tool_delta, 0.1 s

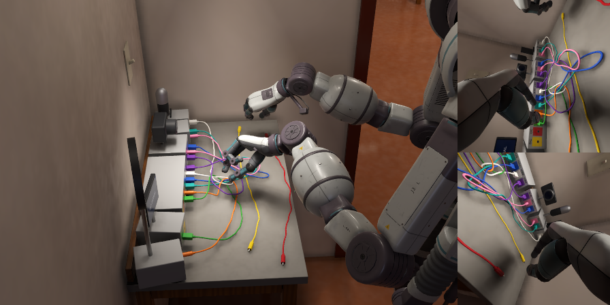R 64 988 1654, -15 81 57, -98 -6 -17, 8, tips 21 38 153, 24 78 155, 9 54 93. L -32 985 1317, -67 70 -25, 53 22 -82, 7, tips 21 -39 153, 24 -78 154, 8 -54 93. Base. Camera 1084, -2 57 82, 100 4 0

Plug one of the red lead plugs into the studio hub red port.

R505492499501498505496t500502500i500499500m500500500 L488550495486497488499t500500500i500500500m500500500 B500500500
